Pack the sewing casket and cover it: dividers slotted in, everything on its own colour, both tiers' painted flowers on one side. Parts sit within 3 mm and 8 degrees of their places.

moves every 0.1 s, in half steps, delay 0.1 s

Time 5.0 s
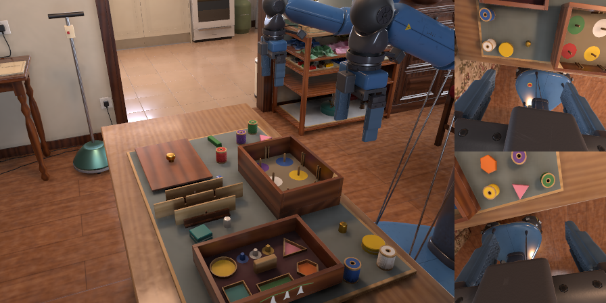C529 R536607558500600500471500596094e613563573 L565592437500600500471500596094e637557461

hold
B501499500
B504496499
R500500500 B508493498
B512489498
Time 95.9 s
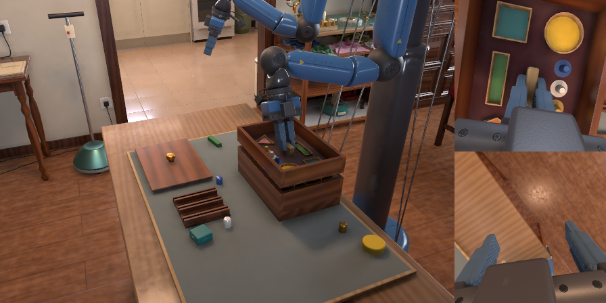C529 R482604636467594504510500599094e574583627 L539629483514591462407499464014e609584520

L502510501
L502510501
L501508502
L499508502
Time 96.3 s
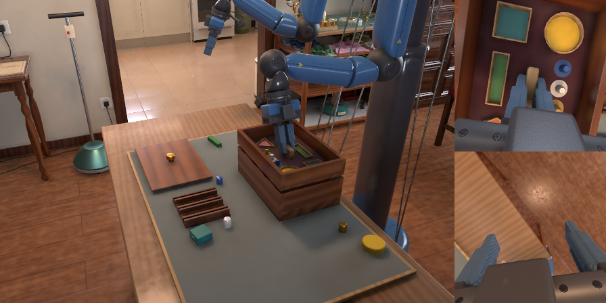C529 R482604636467594504510500599094e574583627 L539631483515591462407500464014e608584520

L500506500
hold
hold
L502502501500500500510
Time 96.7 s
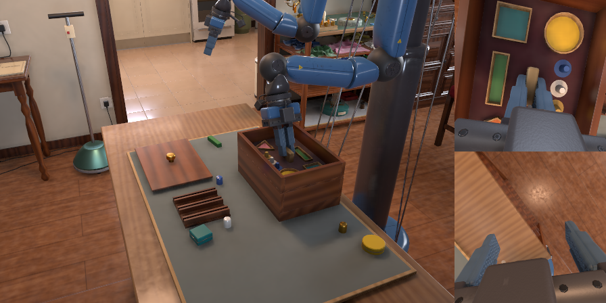C529 R482604637467594504510500599094e574583627 L539633483515591462407500463014e609584520

L502502501500500500507
hold
hold
L500496500
L500480500
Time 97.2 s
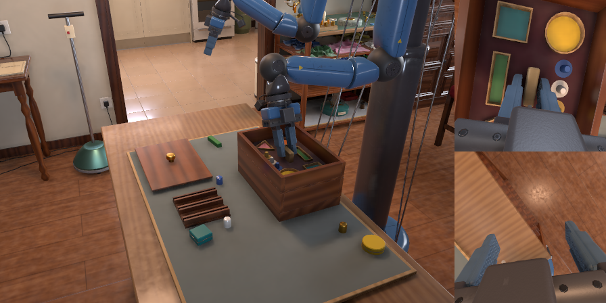C529 R483604637466594504510500599094e574583627 L539633483515591462407500463023e609584520

L499462502
L498448506499500504500
L496442513498502508532
L493452540497506510500
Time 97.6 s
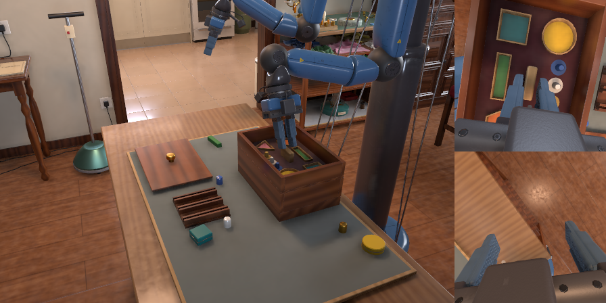C529 R483604636467594504510500599094e574583627 L539626483514591461407499464021e609584520

L491468568499510510500
L487482590503514511500
L486488602507516512500
L487494606509516511500
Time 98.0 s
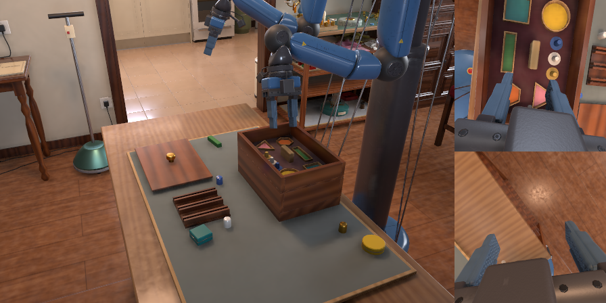C529 R483604637467594504510500599094e574583627 L537618497503592460405491471053e612584520

L487504606510516507500
L489524601510514501500
L491546593509514496500
L493562585508514488500
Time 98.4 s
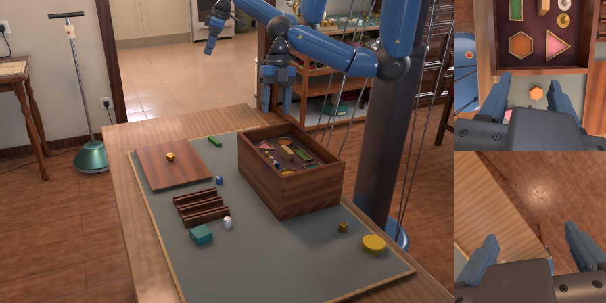C529 R483604637466594504510500599094e574583627 L534619520494594466403487482053e612584519

L496570580505512483500
L495574576504512485500
L495574571505510489500
L495564561504508495500
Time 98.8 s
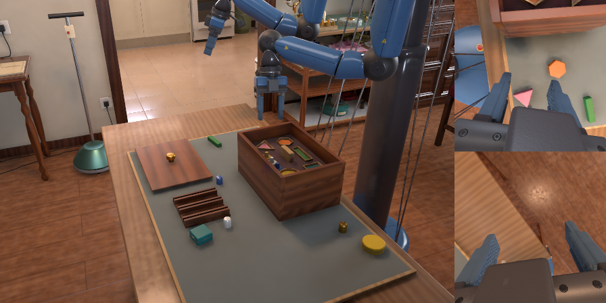C529 R483604637466594504510500599094e574583627 L533634538501595470400498491053e604584522

L497552549504508499500
L497536534
L498524520502502501500
L501512511502502501500
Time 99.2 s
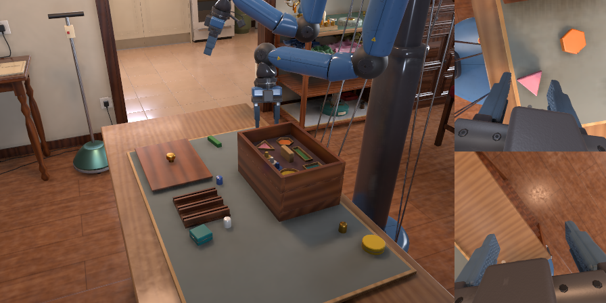C529 R483604637466594504510500599094e574583627 L532646549501596471400500496053e599583525

hold
hold
hold
L500510494
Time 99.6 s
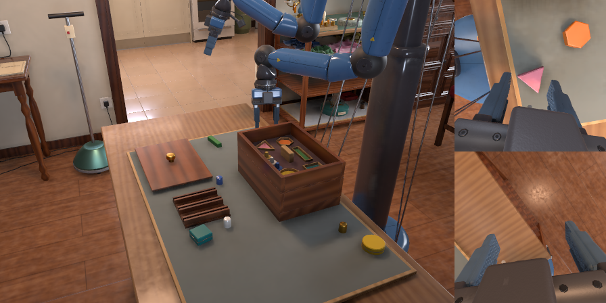C529 R483604637466594504510500599094e574583627 L532647551501596472400500497053e599583525

L499524489
L501532490
L500532492
L501524496
